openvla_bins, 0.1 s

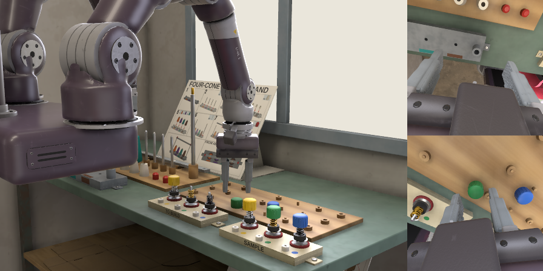R 77 119 1218, -1 99 17, 100 2 -6, 42. L -231 -52 1458, 0 99 17, 64 13 -75, 94. Base. Camera 385, -1 -99 -17

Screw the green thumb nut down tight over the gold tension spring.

128 130 128 128 96 122 113 128 128 128 128 128 128 255 128 128 128
